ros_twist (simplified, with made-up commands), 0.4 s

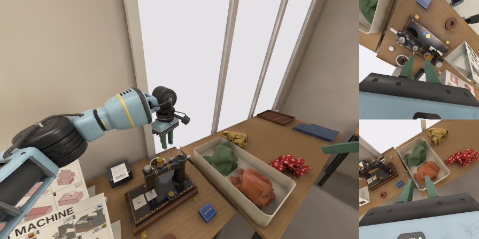R 376 -409 1249, 66 17 -73, 24 -97 -1, 30. L 534 62 1135, 0 -1 -100, -82 57 -1, 29. Base. Camera 117 2 1464, 89 2 -45, 2 -100 0

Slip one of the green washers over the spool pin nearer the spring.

right_twist: {linear: {x: 0.000, y: 0.000, z: 0.000}, angular: {x: 0.00, y: 0.00, z: 0.00}}
right_gripper: {position: 0.030}
left_twist: {linear: {x: -0.171, y: 0.216, z: 0.025}, angular: {x: 0.00, y: 0.00, z: 0.38}}
left_gripper: {position: 0.045}
cmd_vel: {linear: {x: 0.000, y: 0.000}, angular: {z: 0.000}}
